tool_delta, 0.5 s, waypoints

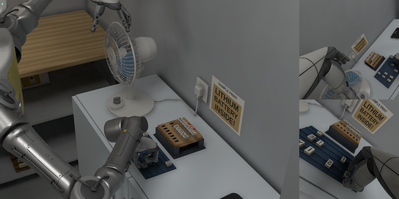R -8 1165 1312, 0 100 0, 89 0 46, 14, tips 15 30 134, 16 72 135, 7 47 80, -11 43 72. L -135 742 1561, 0 100 0, -99 0 -16, 104, tips 9 10 133, 25 -112 135, 6 -113 135, -11 -113 131. Base. Camera 1990, 0 56 83, 100 -1 0

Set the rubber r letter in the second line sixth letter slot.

R499500501500500500494t500505500i500496500r500500500 L499500500 B500500500
